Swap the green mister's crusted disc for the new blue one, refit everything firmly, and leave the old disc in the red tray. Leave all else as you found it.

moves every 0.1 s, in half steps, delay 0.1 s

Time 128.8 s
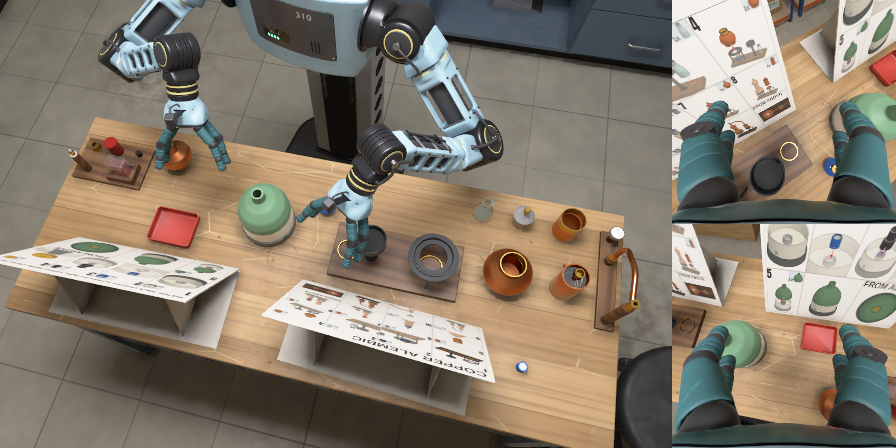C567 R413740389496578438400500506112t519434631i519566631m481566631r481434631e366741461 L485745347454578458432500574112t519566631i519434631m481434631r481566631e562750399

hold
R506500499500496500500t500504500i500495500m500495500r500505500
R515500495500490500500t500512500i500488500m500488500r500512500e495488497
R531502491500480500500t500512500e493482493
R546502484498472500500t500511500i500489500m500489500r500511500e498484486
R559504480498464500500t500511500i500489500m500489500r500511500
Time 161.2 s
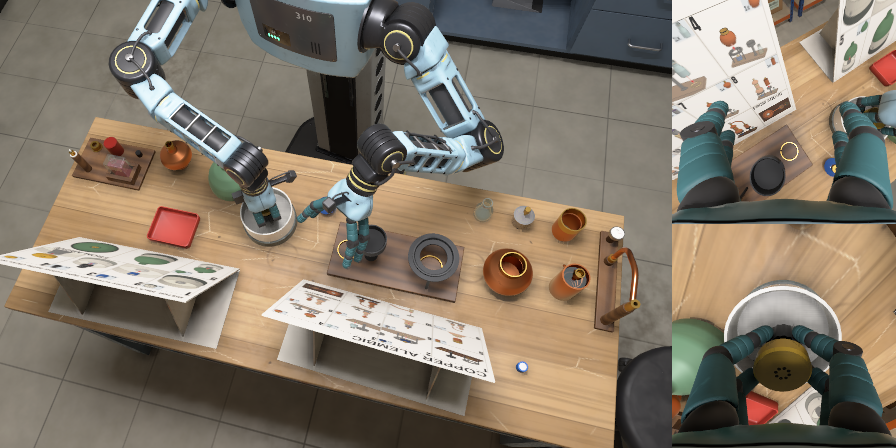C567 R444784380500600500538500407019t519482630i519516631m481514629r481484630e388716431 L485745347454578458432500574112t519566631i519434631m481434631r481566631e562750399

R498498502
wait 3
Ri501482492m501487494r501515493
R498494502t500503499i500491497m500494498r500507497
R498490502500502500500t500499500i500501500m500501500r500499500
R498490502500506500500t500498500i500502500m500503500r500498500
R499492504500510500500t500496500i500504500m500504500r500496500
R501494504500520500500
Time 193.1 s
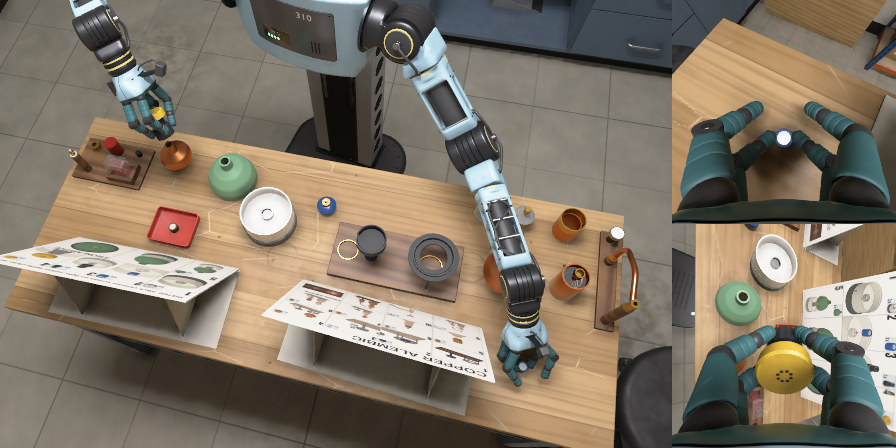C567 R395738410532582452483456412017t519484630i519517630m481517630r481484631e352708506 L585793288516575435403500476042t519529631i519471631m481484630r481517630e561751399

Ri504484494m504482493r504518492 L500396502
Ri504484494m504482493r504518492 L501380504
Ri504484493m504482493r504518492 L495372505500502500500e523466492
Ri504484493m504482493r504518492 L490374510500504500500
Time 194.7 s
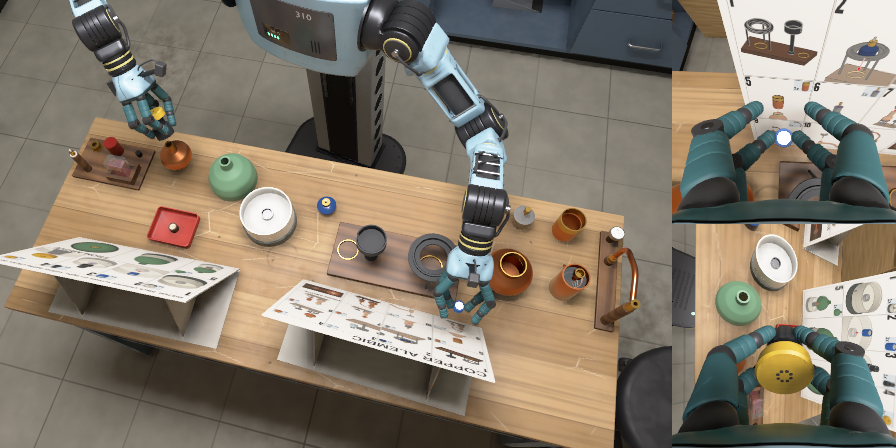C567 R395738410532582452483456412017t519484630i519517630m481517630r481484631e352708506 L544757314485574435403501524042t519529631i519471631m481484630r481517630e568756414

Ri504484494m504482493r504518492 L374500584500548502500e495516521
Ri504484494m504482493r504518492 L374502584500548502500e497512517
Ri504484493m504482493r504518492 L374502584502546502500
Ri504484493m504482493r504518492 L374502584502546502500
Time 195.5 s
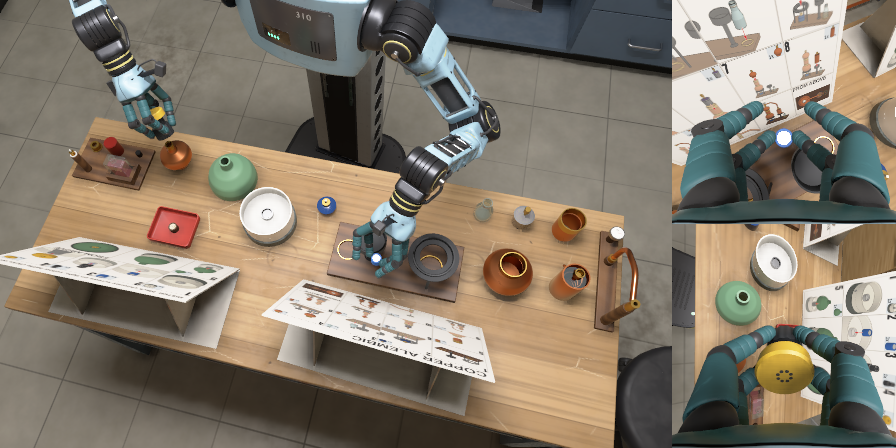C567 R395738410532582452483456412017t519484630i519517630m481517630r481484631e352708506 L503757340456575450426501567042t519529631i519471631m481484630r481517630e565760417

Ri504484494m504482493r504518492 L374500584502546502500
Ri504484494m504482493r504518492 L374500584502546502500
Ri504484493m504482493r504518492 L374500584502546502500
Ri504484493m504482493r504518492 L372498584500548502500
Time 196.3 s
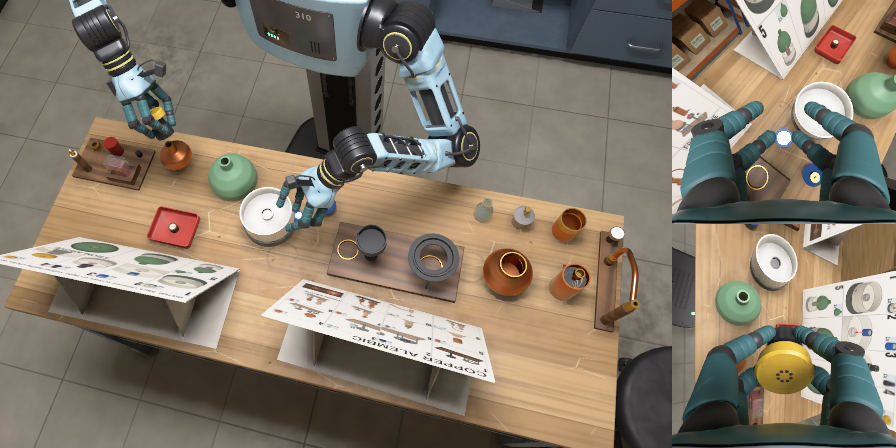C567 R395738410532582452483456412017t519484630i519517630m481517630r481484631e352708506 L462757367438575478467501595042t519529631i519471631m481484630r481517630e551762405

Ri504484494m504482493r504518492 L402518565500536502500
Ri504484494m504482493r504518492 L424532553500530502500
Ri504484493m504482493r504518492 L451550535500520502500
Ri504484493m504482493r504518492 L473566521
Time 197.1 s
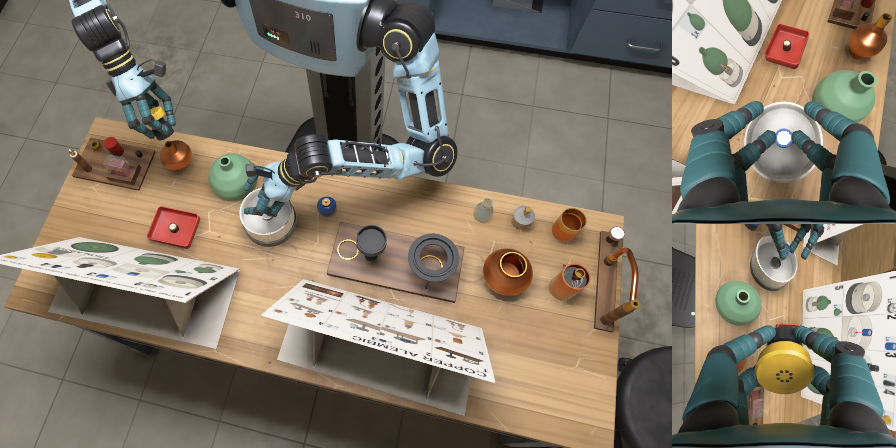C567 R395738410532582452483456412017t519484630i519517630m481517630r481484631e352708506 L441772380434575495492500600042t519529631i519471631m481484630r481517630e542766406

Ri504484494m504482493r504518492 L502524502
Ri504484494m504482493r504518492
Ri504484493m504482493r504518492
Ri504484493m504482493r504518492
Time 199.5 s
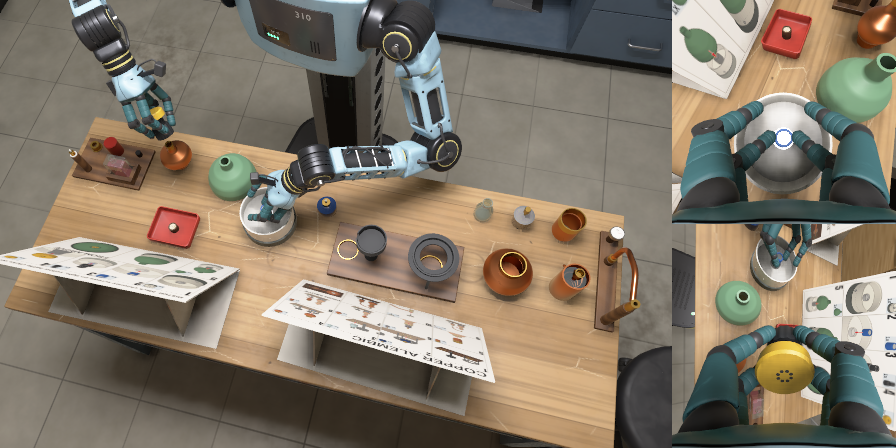C567 R394738410532582452483456412017t519484630i519517630m481517630r481484631e352708506 L442779380433574495492500600042t519529631i519471631m481484630r481517630e544767409

Ri505484493m505482493r505518492 L502510500
Ri505484493m505482493r505518492 L502510500
Ri505484494m505482493r505518492 L500512502
Ri505484494m505482493r505518492 L500512502
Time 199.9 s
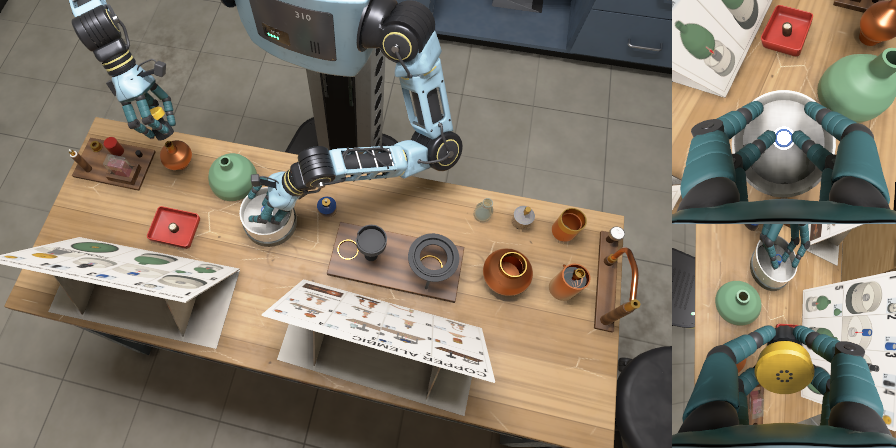C567 R395738410532582452483456412017t519484630i519517630m481517630r481484631e352708506 L442781380433574495492500600042t519529631i519471631m481484630r481517630e544768410

Ri505484494m505482493r505518492 L502512502
Ri505484494m505482493r505518492 L502510502
Ri505484493m505482493r505518492 L502508502
Ri505484493m505482493r505518492
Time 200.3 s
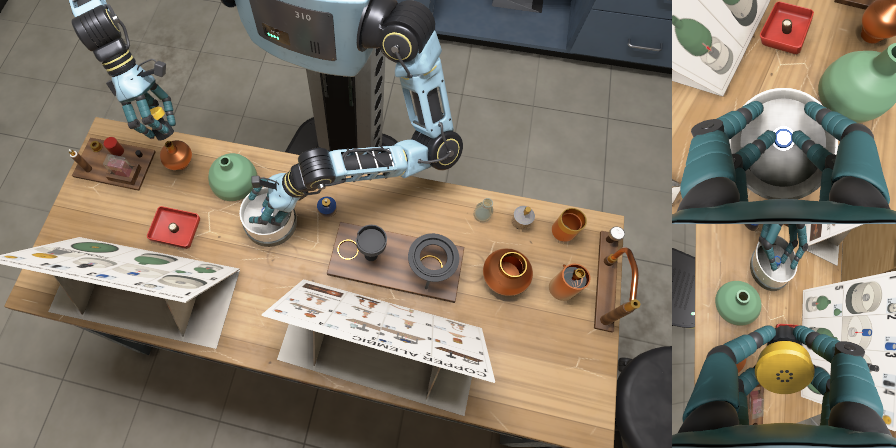C567 R395738410532582452483456412017t519484630i519517630m481517630r481484631e352708506 L441782380433574494492500600042t519529631i519471631m481484630r481516630e545768410

Ri505484493m505482493r505518492 L502498500
Ri505484494m505482493r505518492
Ri505484494m505482493r505518492
Ri505484494m505482493r505518492
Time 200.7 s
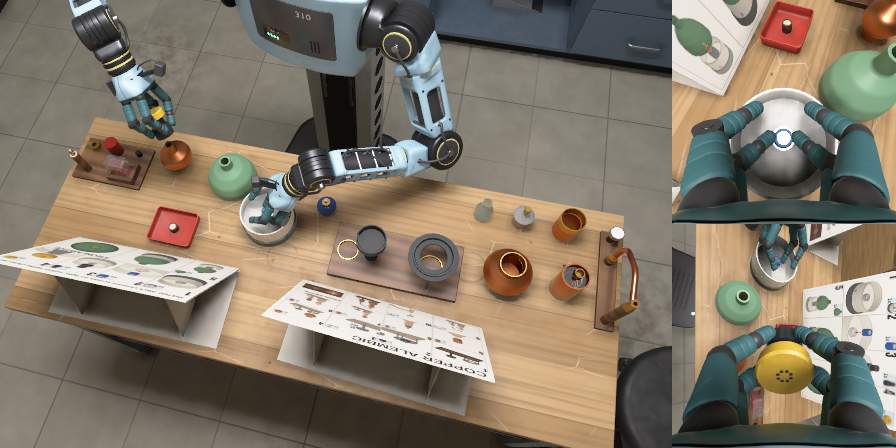C567 R394738410532582452483456412017t519484630i519517630m481517630r481484631e352708506 L441782380434574495492500600042t519529631i519471631m481483630r481516630e545768410

Ri505484494m505482493r505518492
Ri505484493m505482493r505518492
Ri505484493m505482493r505518492 Lm500492500r500508500
Ri505484493m505482493r505518492 Lm500493499r500507499
Ri505484494m505482493r505518492 Lm500494499r500506499
Ri505484494m505482493r505518492 Lm500492500r500508500
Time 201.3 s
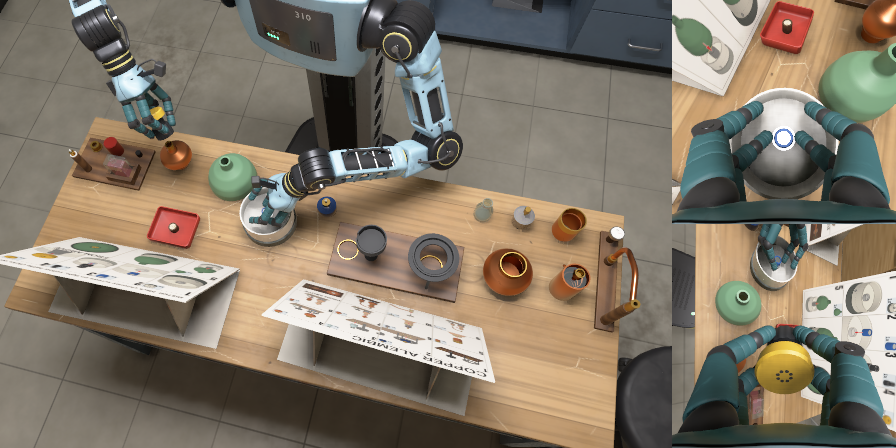C567 R395738410532582452483456412017t519484630i519517630m481517630r481484631e352708506 L442782380433574495492500600042t519529631i519471631m481478630r481521630e545768410

Ri505484494m505482493r505518492 Lm500492501r500509501
Ri505484494m505482493r505518492 Lr500507501
Ri505484493m505482493r505518492 Lr500504501
Ri505484493m505482493r505518492
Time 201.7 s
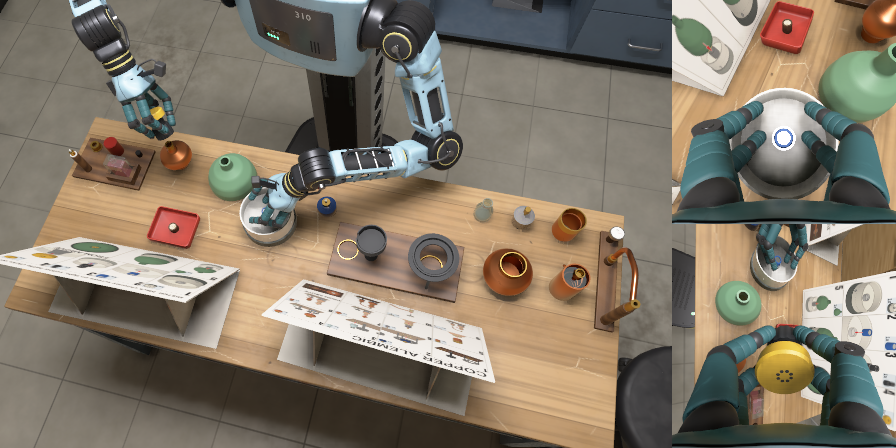C567 R395738410532582452483456412017t519484630i519517630m481517630r481484631e352708506 L442782380433574495492500600042t519529631i519471631m481471631r481529630e545768410

Ri505484493m505482493r505518492
Ri505484494m505482493r505518492
Ri505484494m505482493r505518492
Ri505484494m505482493r505518492
Ri505484494m505482493r505518492
Ri505484493m505482493r505518492
Ri505484493m505482493r505518492
Ri505484493m505482493r505518492 L502496502
Ri505484494m505482493r505518492 L502488502
R508502499500500502500i505484494m505482493r505518492 L504472501500498500500
R517508493503498504500i505484494m505482493r505518492 L506450499500496500500
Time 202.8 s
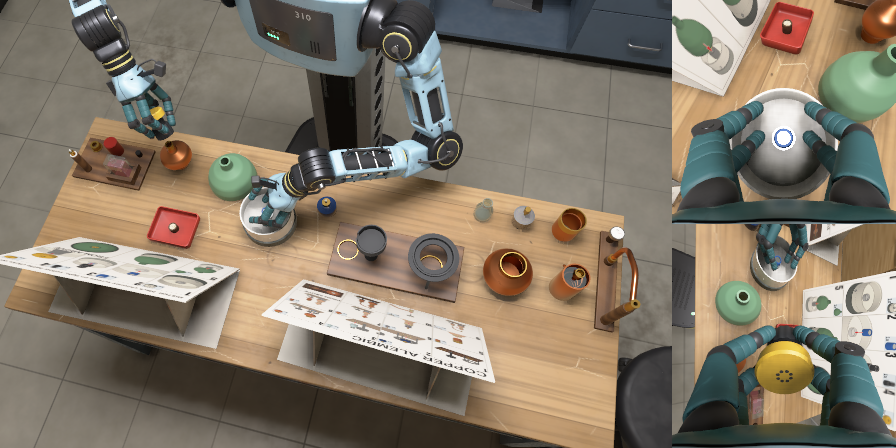C567 R395738410532582452483456412017t519484630i519517630m481517630r481484631e352708506 L442782380433574495492500600042t519529631i519471631m481470631r481530631e545768410

R533520482508494509500i505484494m505482493r505518492 L511426496500490500500
R554534469515490514500i505484493m505482493r505518492 L517402491502482498500
R576550455519486519500i505484493m505482493r505518492 L528390485502476498500
R594562444522482525500i505484493m505482493r505518492 L541390479502470498500
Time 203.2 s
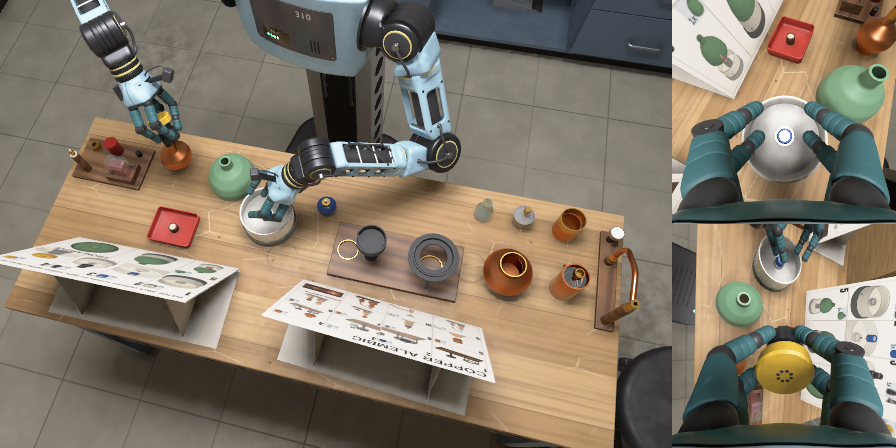C567 R399741407530585456487458410017t519484630i519517630m481517630r481484631e351709499 L443771379434575491487500599042t519529631i519471631m481470631r481530631e543767407

R607570437525480526500i505484494m505482493r505518492 L559404468502466498500
R615572434527478528500i505484494m505482493r505518492e547506310 L580426456502462498500
R617574434527478530500i505484494m505482493r505518492e572506311 L596450445501462496500e539482493
R617576434527478530500i505484494m505482493r505518492e594504322 L611472437501462496500e558484508
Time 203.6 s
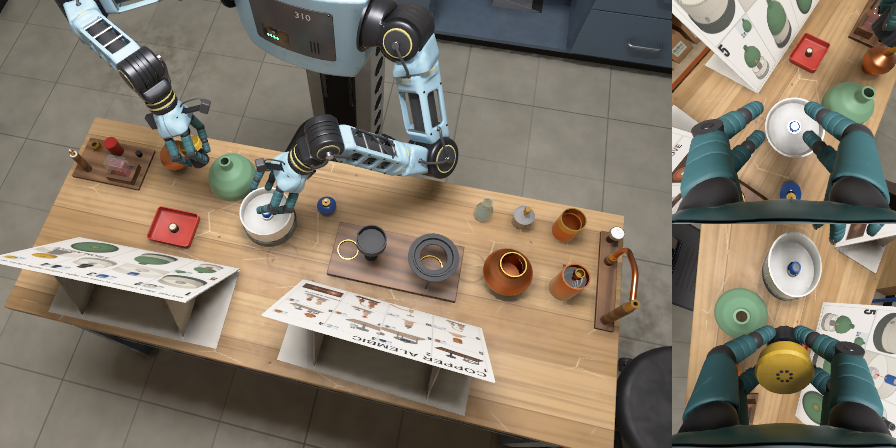C567 R416753397521594474503473404017t519484630i519517630m481517630r481484631e356712464 L453755373438576479467499595042t519529631i519471631m481470631r481530631e543763401

R615576434527478530500i505484493m505482493r505518492 L618486431501462496500
R611578437527480528500i505484493m505482493r505518492 L624496430501460496500
R600574445522482525500i505484493m505482493r505518492 L626498430501460496500
R585570453517484519500i505484494m505482493r505518492 L628500430501460496500
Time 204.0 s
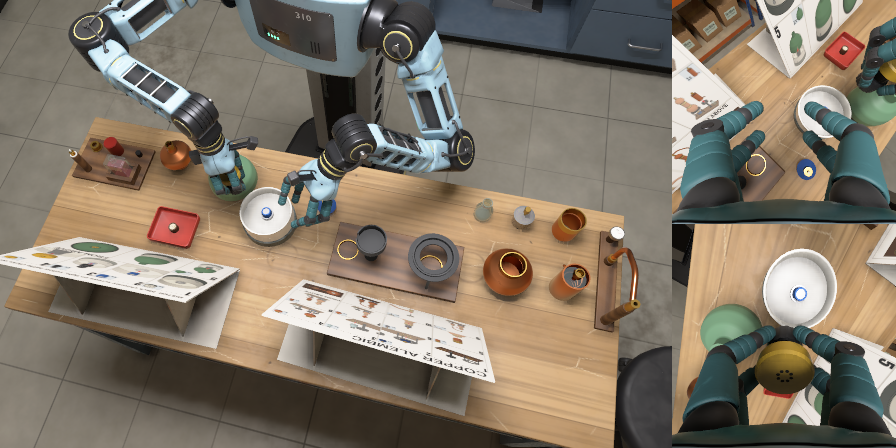C567 R432764387509599490517489402017t519484630i519517630m481517630r481484631e370713444 L469752363444577469451499587042t519529631i519471631m481470631r481530631e551761404

R563562467512488512500i505484494m505482493r505518492 L621500435501462494500
R541550479i505484494m505482493r505518492 L610500441501466494500
R523536490503496504500i505484493m505482493r505518492 L589498452499472496500
Ri505484493m505482493r505518492 L567498464499478496500
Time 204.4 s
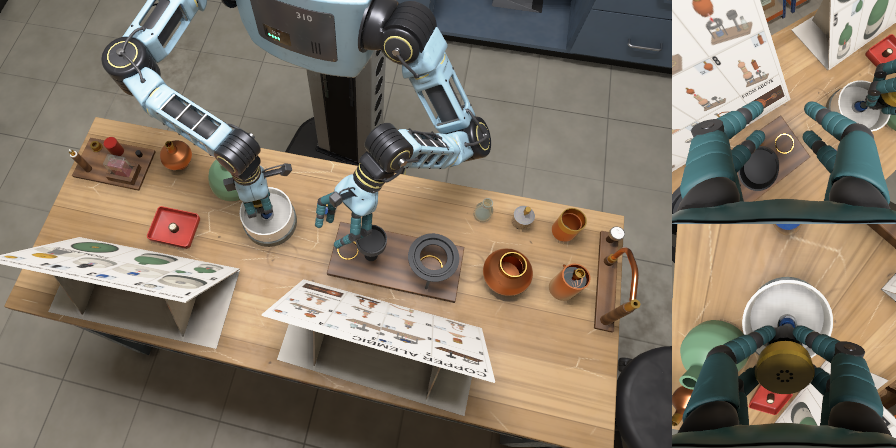C567 R443775381500600500524500403017t519484630i519517630m481517630r481484631e386716432 L489752352453578460434499575042t519529631i519471631m481470631r481530631e560760410

Ri505484493m505482493r505518492 L543500479
Ri505484494m505482493r505518492 L524500488
Ri505484494m505482493r505518492 L510500496500496498500
Ri505484494m505482493r505518492
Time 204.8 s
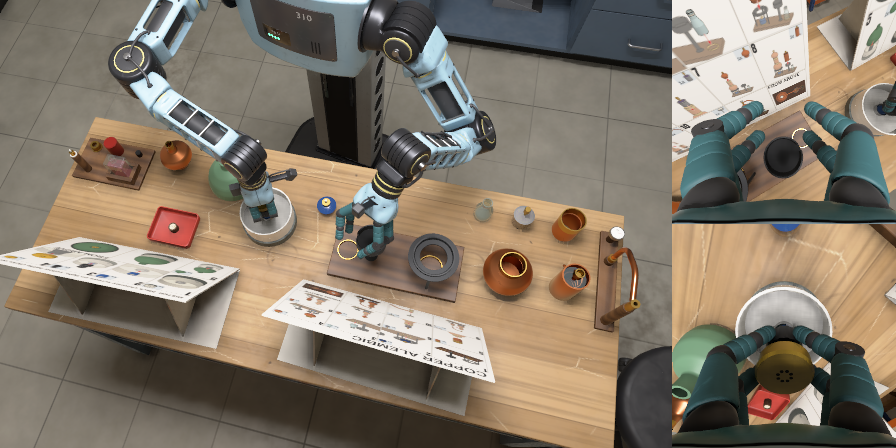C567 R445778380499600500525500403017t519484630i519517630m481517630r481484631e388717431 L498752347458579456427500569042t519529631i519471631m481470631r481530631e562760412

Ri505484493m505482493r505518492 L500498502
Ri505484493m505482493r505518492
Ri505484493m505482493r505518492
Ri505484494m505482493r505518492
Ri505484494m505482493r505518492
R496500503i505484494m505482493r505518492 L497498505
Ri505484493m505482493r505518492
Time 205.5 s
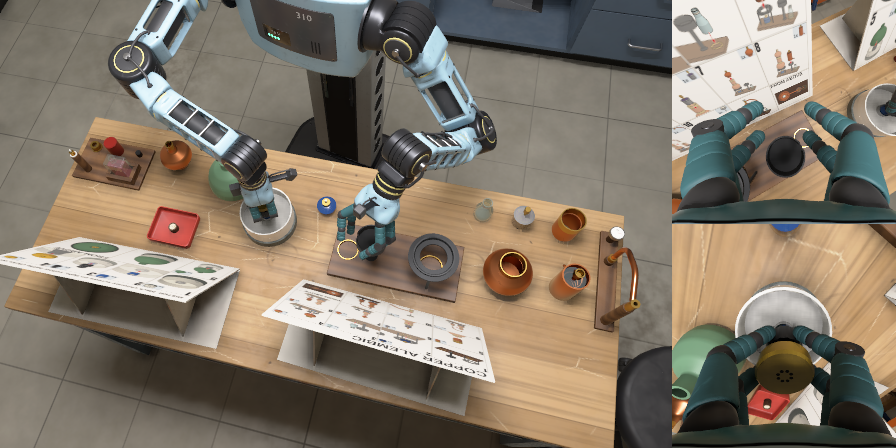C567 R445778380500600500525500403017t519484630i519517630m481517630r481484631e388717431 L498752347458579455427500568042t519529631i519471631m481470631r481530631e562759412

Ri505484493m505482493r505518492
Ri505484493m505482493r505518492
R498498502i505484494m505482493r505518492
Ri505484494m505482493r505518492
Ri505484494m505482493r505518492
Ri505484493m505482493r505518492
R498502502i505484493m505482493r505518492
R498508502i505484493m505482493r505518492
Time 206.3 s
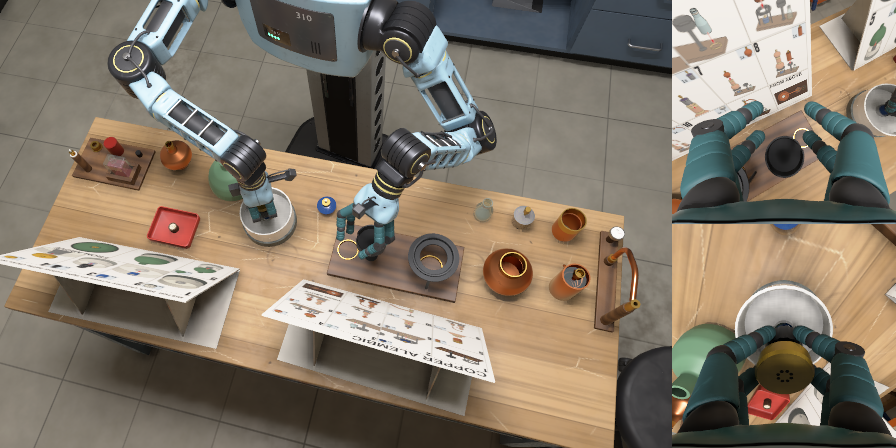C567 R444778380500600500525500403017t519484630i519517630m481517630r481484631e388717431 L498752347458579455427500568042t519529631i519471631m481470631r481530631e562759412

R498512502i505484494m505482493r505518492
R498512502i505484494m505482493r505518492
R500512502i505484494m505482493r505518492
R500512502i505484493m505482493r505518492
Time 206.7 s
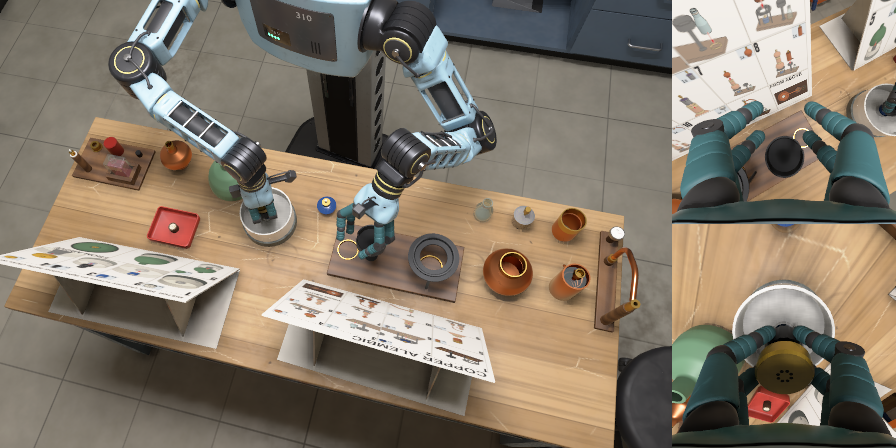C567 R444780380499600500525500403017t519484630i519517630m481517630r481484631e388718431 L498752347458579455427500568042t519529631i519471631m481470631r481530631e562759412

R500512502i505484493m505482493r505518492
R499512504i505484493m505482493r505518492
R499512504i505484494m505482493r505518492
R498512502i505484494m505482493r505518492
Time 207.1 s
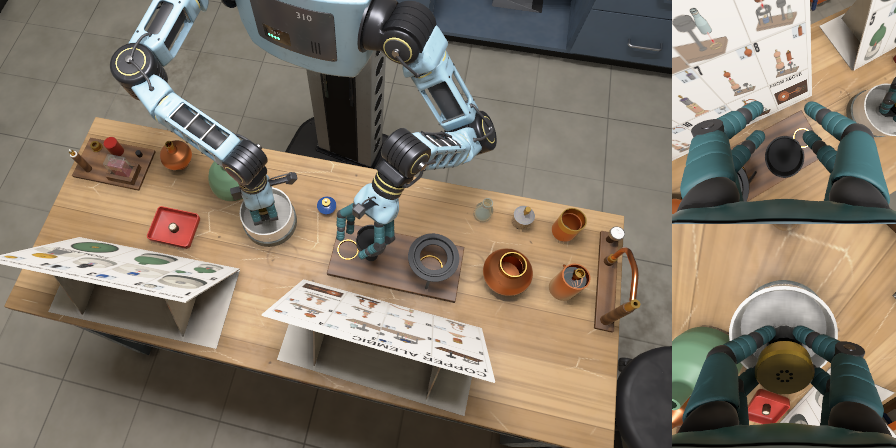C567 R444782380499600500525500403017t519484630i519517630m481517630r481484631e388719431 L498752347458579455427500568042t519529631i519471631m481470631r481530631e562759412

R500512502i505484494m505482493r505518492
R500512502i505484493m505482493r505518492
R498512502i505484493m505482493r505518492
R498512502i505484493m505482493r505518492
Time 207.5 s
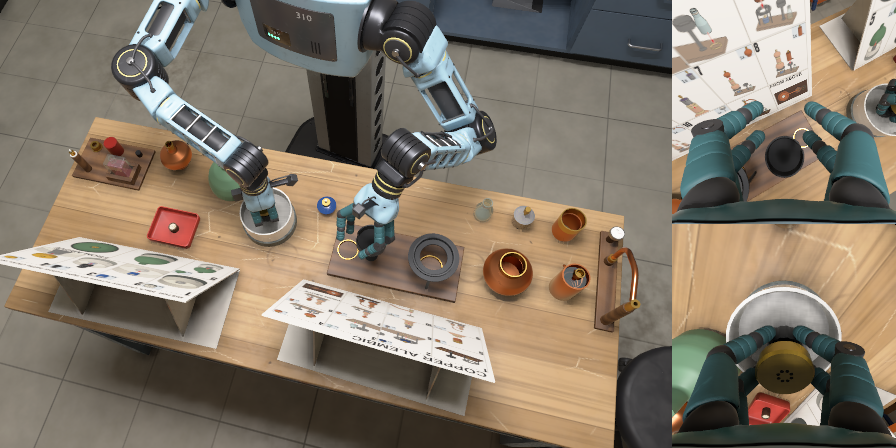C567 R444784380500600500525500403017t519484630i519517630m481517630r481484631e388720431 L498752347458579455427500568042t519529631i519471631m481470631r481530631e562759412

Ri505484494m505482493r505518492
R498498502i505484494m505482493r505518492
Ri505484494m505482493r505518492
Ri505484494m505482493r505518492
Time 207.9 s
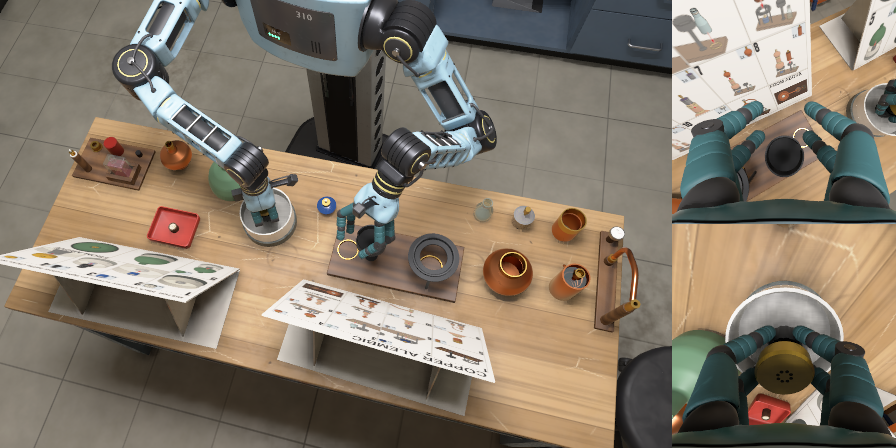C567 R444784380500600500525500403017t519484630i519517630m481517630r481484631e388720431 L498752347458579455427500568042t519529631i519471631m481470631r481530631e562759412

Ri505484494m505482493r505518492
Ri505484494m505482493r505518492
Ri505484493m505482493r505518492
R498500500498522500500i505484493m505482493r505518492
R498500500498564500500i505484493m505482493r505518492
R498500500498604500500i505484494m505482493r505518492
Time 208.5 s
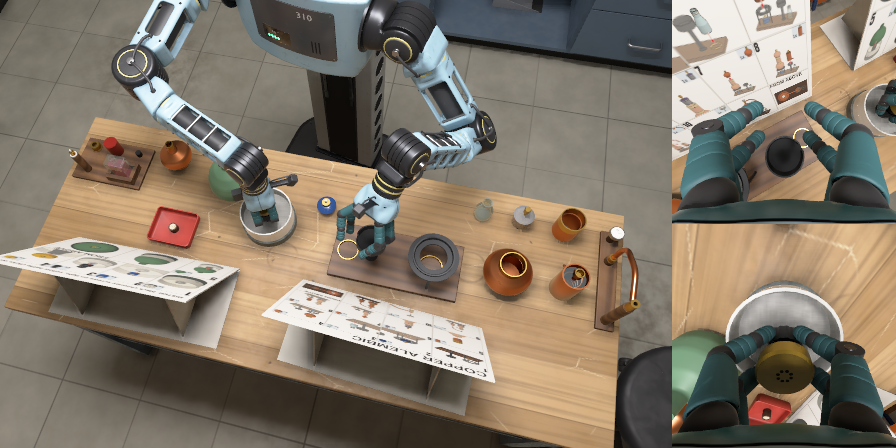C567 R444784380500600500523500403017t519484630i519517630m481517630r481484631e388720431 L498752347458579455427500568042t519529631i519471631m481470631r481530631e562759411

R498500500500630498500i505484494m505482493r505518492
R498500500500642498500i505484494m505482493r505518492
R498500500500646498500i505484494m505482493r505518492
R498500500500648500500i506484494m505482493r505518492
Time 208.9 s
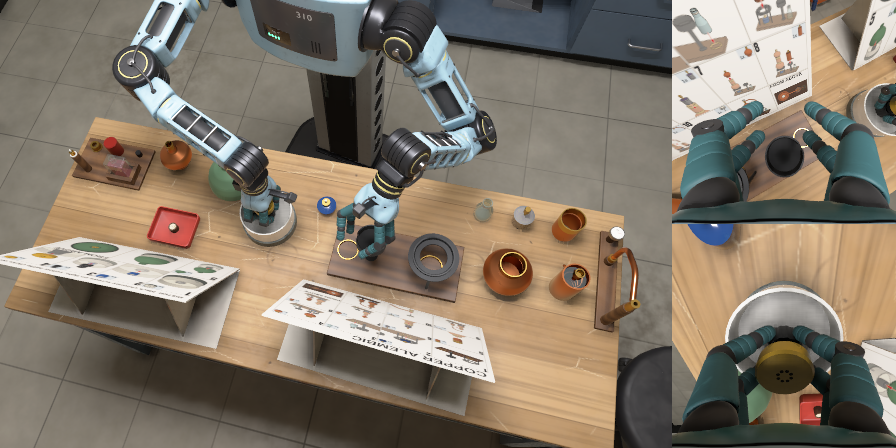C567 R444784380500600500452500412017t519484630i519517630m481517630r481484631e388722432 L498752347458579455427500568042t519529631i519471631m481470631r481530631e562759411

R498500500498648500500i506484494m505482493r505518492
R498500502498648500500i506484494m505482493r505518492
R498500502498648500500i506484494m506482493r505518492
R498500502500648500500i506484494m506482493r505518492
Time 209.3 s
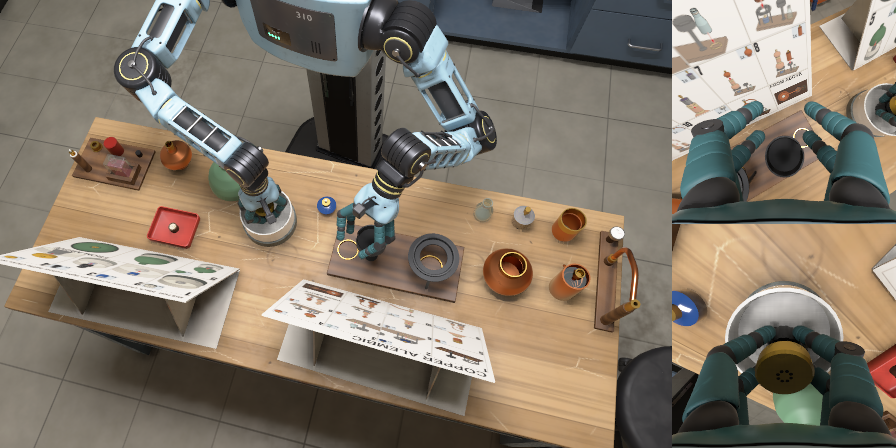C567 R444784380500600500406500465017t519484630i519517630m481517630r481484631e388723432 L498752347458579455427500568042t519529631i519471631m481470631r481530631e562759411

R498500502500646500500i506484494m506482493r505518492
R498500502500646500500i506484494m506482493r505518492
R498500502500646500500i506484494m506482493r505518492
R498500502498646500500i506484494m506482493r505518492e505522503
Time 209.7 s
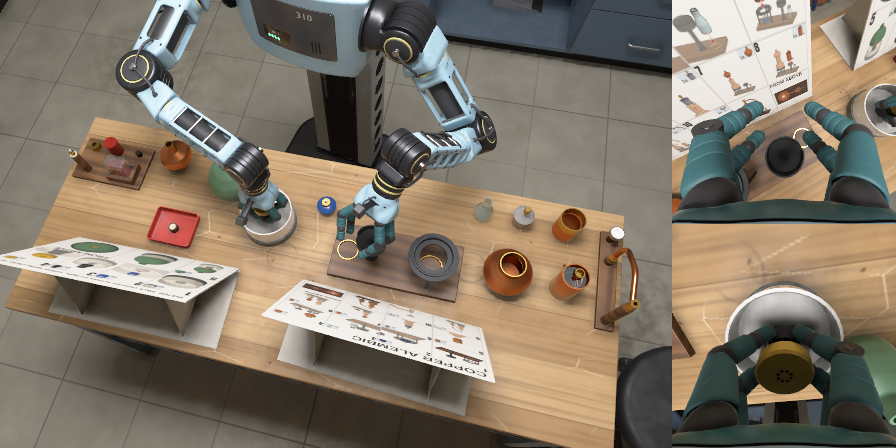C567 R444785380500600500411500545017t519484630i519517630m481517630r481484631e388725432 L498752347458579455427500568042t519529631i519471631m481470631r481530631e562759411

R498500502498646500500i506484493m506482493r505518492
R498500502500648500500i506484493m506482492r505518492
R498500502500648500500i506484493m506482492r505518492
R498500502500646500500i506484494m506482493r505518492
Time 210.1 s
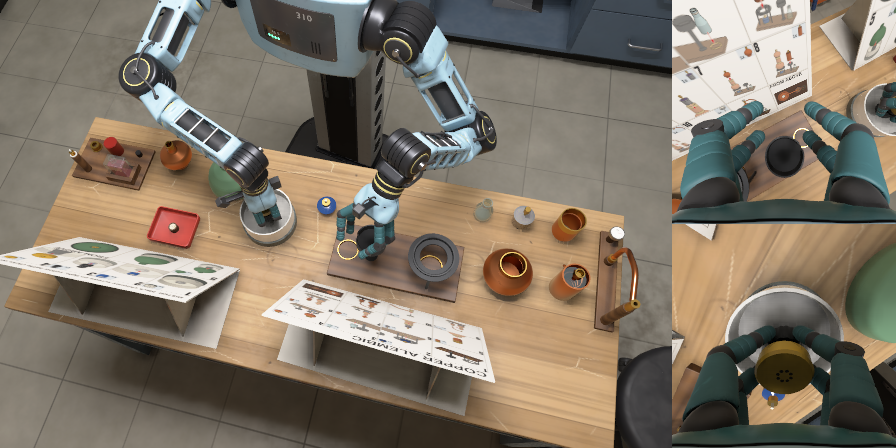C567 R444785380500600500481500598017t519484630i519517630m481517630r481484631e389729433 L498752347458579455427500568042t519529631i519471631m481470631r481530631e562759411

R498500502500646500500i506484494m506482493r506518492
R500500502500646500500i506484494m506482493r506518492
R498500502500646500500i506484493m506482493r506518492
R498500502498646500500i506484493m506482492r506518492
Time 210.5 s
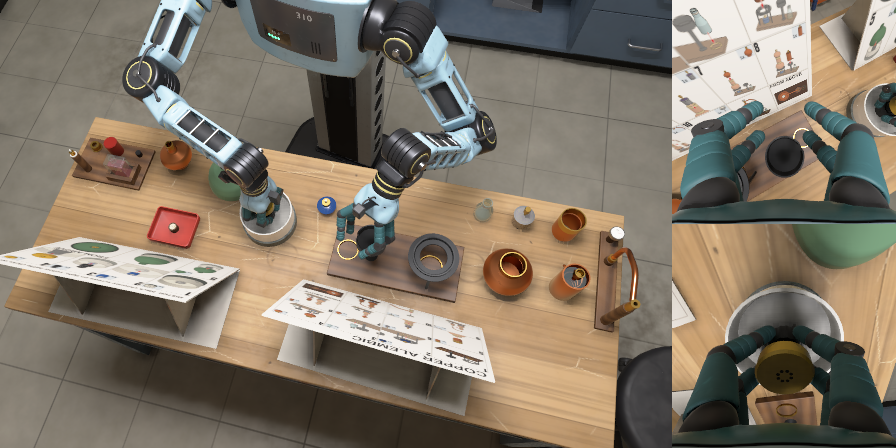C567 R444785380500600500550500586017t519484630i519517630m481517630r481484630e389731434 L498752347458579455427500568042t519529631i519471631m481470631r481530631e562759411

R500500502498646500500i506484493m506482492r506518492
R500500502500626500500i506484493m506482492r506518492
R498500500500584498500i506484494m506482493r506518492
Ri506484494m506482493r506518492
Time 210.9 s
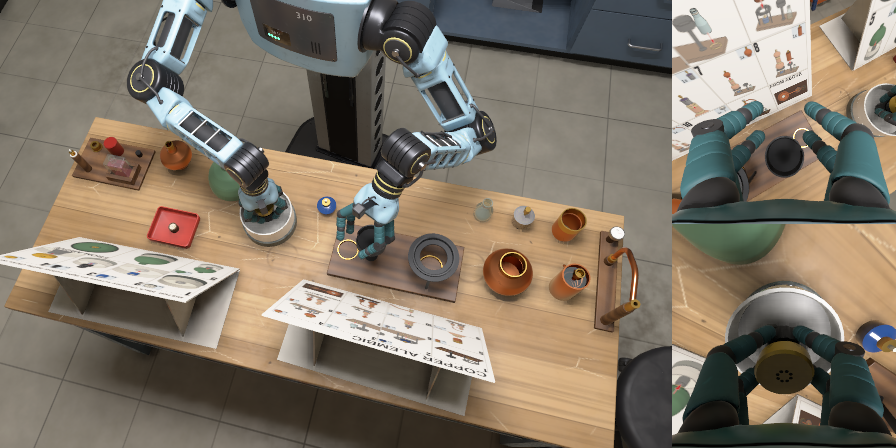C567 R444785380499600500598501518017t519484630i519517630m481517630r481484630e391735434 L498752347458579455427500568042t519529631i519471631m481470631r481530631e562759411

Ri506484494m506482493r506518492
Ri506484493m506482493r506518492
Ri506484493m506482493r506518492
Ri506484493m506482492r506518492
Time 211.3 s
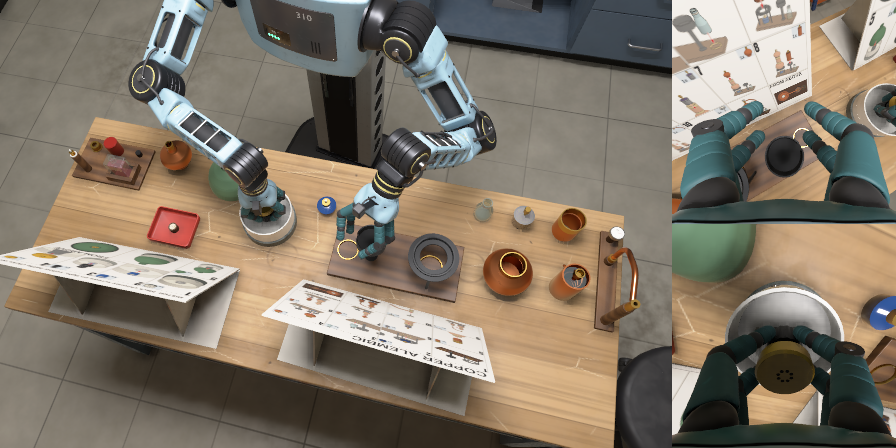C567 R444785380500600500600500506017t519484630i519517630m481517630r481484630e391735435 L498752347458579455427500568042t519529631i519471631m481470631r481530631e562759411

Rt499506498i503491497m503490497r503510496
R500500502t500501500i500499500m500499500r500501500
R500500502500496500500t500498500i500502500m500502500r500498500
R500500502500492500500t500496500i500504500m500504500r500496500
R500500500500486500500t500491500i500508500m500508500r500491500
R500500502500476500500t500490500i500510500m500509500r500490500
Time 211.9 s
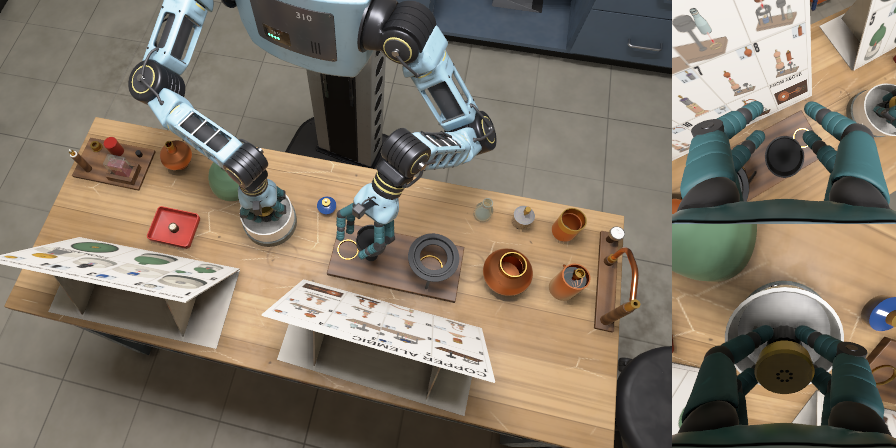C567 R444785380500600500600500509023t519481631i519520630m481520631r481481631e391735435 L498752347458579455427500568042t519529631i519471631m481470631r481530631e562759411

R498500502500452500500t500493500m500506500
R498498502500414500500t500498500i500503500m500502500r500497500
R498496502500380500500
R498496502498360500500i500499500
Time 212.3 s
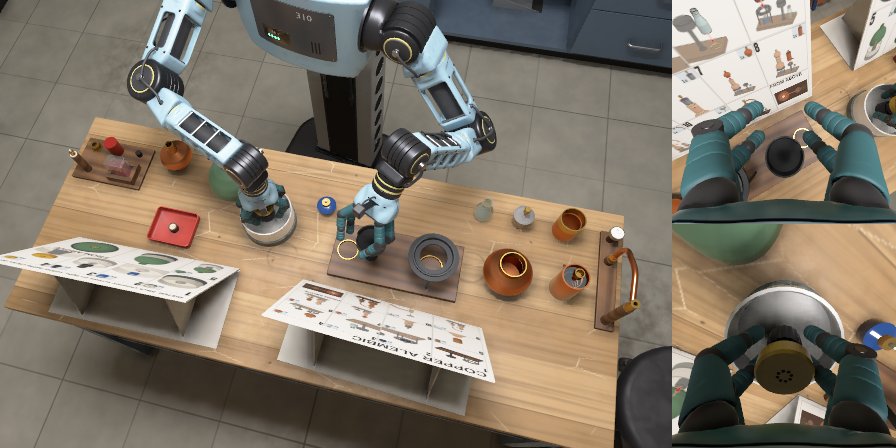C567 R444785380500600500592500539039t519473631i519528631m481527631r481473631e390734434 L498752347458579455427500568042t519529631i519471631m481470631r481530631e562759411

R500498502500352500500
R500498502500350500500
R498498502500348500500
R498498502500348500500
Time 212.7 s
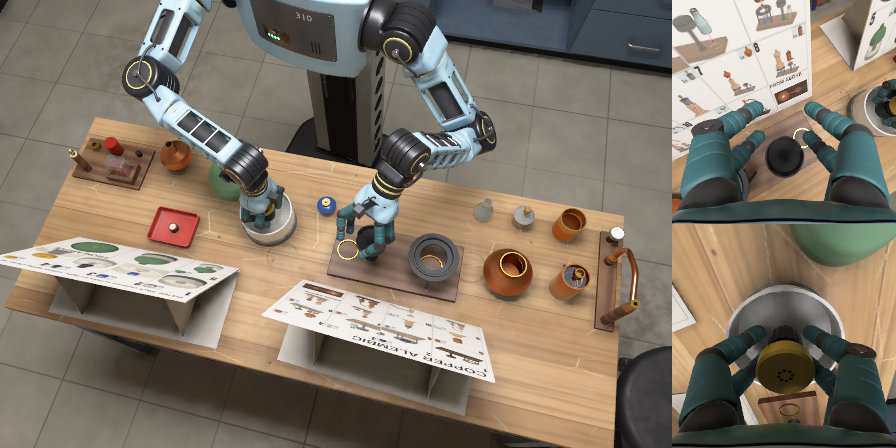C567 R444785380500600500534500594038t519473631i519527631m481527631r481473631e389730433 L498752347458579455427500568042t519529631i519471631m481470631r481530631e562759411

R499500504500348500500
R498500502498348500500
R500498502500348500500e500490498
R498498502500348500500
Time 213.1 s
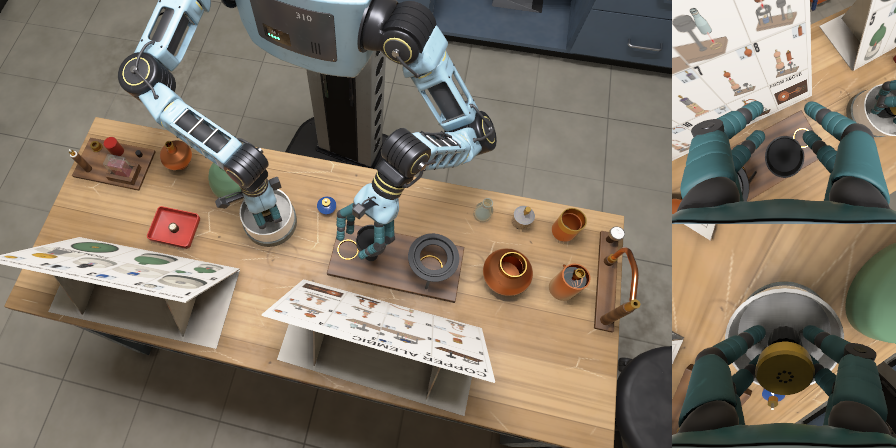C567 R444785380500600500452500588038t519473631i519527631m481527631r481473631e389727433 L498752347458579455427500568042t519529631i519471631m481470631r481530631e562759411

R500498502500348500500
R500500502500348500500
R498500502500348500500
R498498502500348500500
